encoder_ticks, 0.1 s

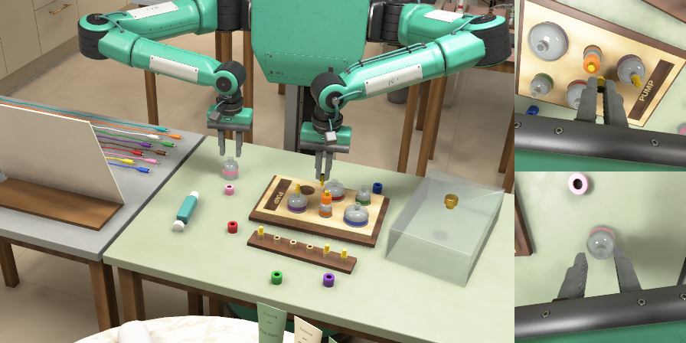R joints 91 44 -100 128 -96 82 -97, 433 -151 80, 0 1 -100, 2 -100 -1, 32. L joints 106 30 -110 101 101 -75 68, 580 108 137, 1 0 -100, 2 -100 0, 9. Torso joints 602. Base. Camera 1887 216 959, -83 -17 -53, -21 98 1
3085,2549,906,3504,959,2976,947,32,3255,2387,794,3196,3195,1191,2826,9,602,0,0,2048

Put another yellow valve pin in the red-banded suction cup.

3085,2549,906,3504,959,2976,946,32,3268,2442,793,3310,3179,1190,2885,6,602,0,0,2048
